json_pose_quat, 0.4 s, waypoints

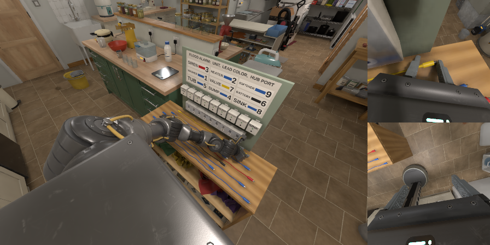R 391 -383 442, 0 0 -100, 0 -100 0, 110. L 665 139 15, 71 -29 -64, -38 -93 0, 42. Base. Head 48 47. Camera 103 59 745, 46 51 -73, 74 -67 0
{"right": {"position": [0.391, -0.383, 0.442], "rotation": [0.000, -1.000, 0.000, 0.000], "gripper": 0.110}, "left": {"position": [0.665, 0.139, 0.015], "rotation": [0.080, 0.889, -0.176, 0.416], "gripper": 0.042}, "base": [0.000, 0.000, 0.000], "head": [0.838, 0.821]}

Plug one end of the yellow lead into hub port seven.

{"left": {"position": [0.665, 0.139, 0.014], "gripper": 0.000}, "head": [0.835, 0.821]}
